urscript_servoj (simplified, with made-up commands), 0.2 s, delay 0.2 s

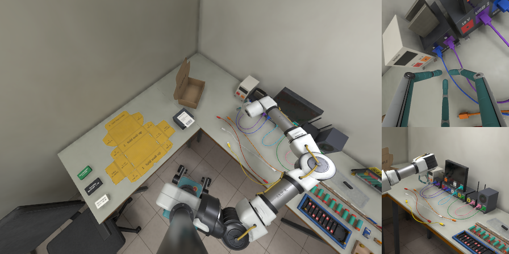R joints 119 33 -120 81 -97 48 46, 798 -134 64, 57 6 -82, -81 -12 -57, 20, tips 0 -16 200, 14 8 200, -15 8 199. Torso joints 232. Base. Camera 166 18 928, 34 16 -93, 42 -91 0
servoj([2.0687, 0.5773, -2.0968, 1.4066, -1.6862, 0.8349, 0.7949])
rq_move(225)
set_thumb([0.000, -0.016, 0.200])
set_index([0.014, 0.008, 0.200])
set_middle([-0.015, 0.008, 0.199])
set_torso([0.232])
set_base([0.000, 0.000, 0.0000])

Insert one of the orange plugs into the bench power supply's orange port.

servoj([1.9864, 0.7296, -1.9955, 1.4329, -1.4192, 0.7710, 0.1835])
rq_move(224)
set_thumb([0.000, -0.017, 0.200])
set_index([0.015, 0.008, 0.200])
set_middle([-0.015, 0.009, 0.200])
set_base([0.000, 0.000, -0.0001])
